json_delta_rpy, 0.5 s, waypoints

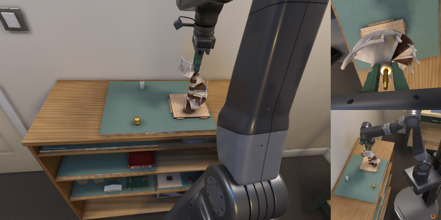R 409 -306 1074, 0 0 -100, 69 -72 0, 22. Base. Camera 75 242 1409, 48 -57 -67, -72 -69 7

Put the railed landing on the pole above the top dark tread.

{"arm": {"position": {"x": 0.0, "y": 0.1, "z": -0.4}, "rotation": {"roll": 0.1, "pitch": 0.0, "yaw": -0.3}, "grip": 0.40}, "base": {"forward": -0.2, "left": 0.1, "turn_left": 0.0}}
